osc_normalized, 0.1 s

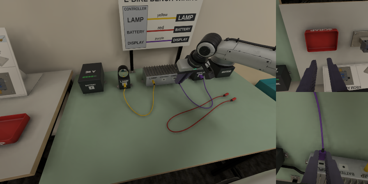R 569 -374 56, 41 -5 -91, 10 100 -1, 16. L 439 401 258, 42 0 -91, 0 100 0, 26. Base. Head -16 44. Camera 149 -23 452, 69 -20 -69, -28 -96 0

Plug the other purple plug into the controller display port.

[0.022, 0.002, -0.008, 0.003, 0.013, -0.002, 0.86, 0.000, 0.000, 0.000, 0.000, 0.000, 0.000, 0.59, 0.000, 0.000, 0.000, 0.000, 0.000]
